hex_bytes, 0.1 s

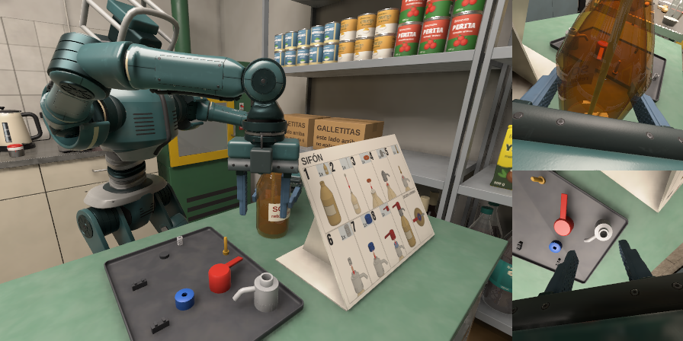R 14 194 410, 0 100 0, 99 0 -14, 58. L 47 284 654, -39 25 -88, -91 1 41, 92. Base. Camera 382, 0 29 96, 100 -1 0

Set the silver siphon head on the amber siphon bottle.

7D78278C97FD8049AE77F800800800800800800406800800800
